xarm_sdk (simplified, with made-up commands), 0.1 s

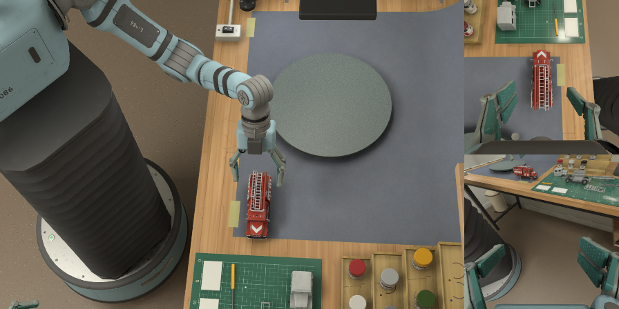R 418 -311 829, 28 76 -59, 92 -38 -5, 120. L 502 267 869, 28 -32 -91, -75 -66 0, 90. Camera 1015 -141 2210, -39 27 -88, 69 72 -9
right.set_servo_cartesian([417.9, -311.0, 829.0, -174.9, -53.6, 63.7])
right.set_gripper_position(850)
left.set_servo_cartesian([502.1, 267.4, 868.8, -179.9, -25.1, -48.4])
left.set_gripper_position(638)

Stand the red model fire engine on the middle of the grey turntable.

right.set_servo_cartesian([418.0, -311.1, 828.6, -175.0, -53.6, 63.7])
left.set_servo_cartesian([505.1, 263.6, 856.6, -179.8, -25.2, -48.5])
